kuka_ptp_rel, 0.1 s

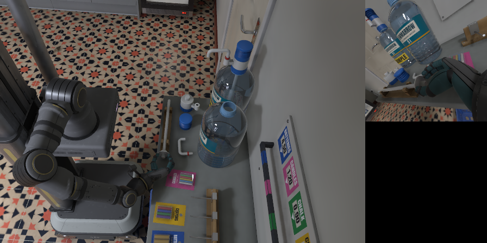R joints -81 -84 -138 109 26 45 -60, 372 -72 42, 7 98 -21, 99 -9 -8, 31, tips 13 17 104, 20 61 105, 5 61 105. Torso joints 523. Base. Camera 407 -597 1010, 3 58 -81, 100 1 5

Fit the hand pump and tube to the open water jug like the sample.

PTP_REL {A1 -0.71, A2 0.32, A3 -0.63, A4 -0.09, A5 1.26, A6 0.25, A7 -1.03}
GRIP(30.7)
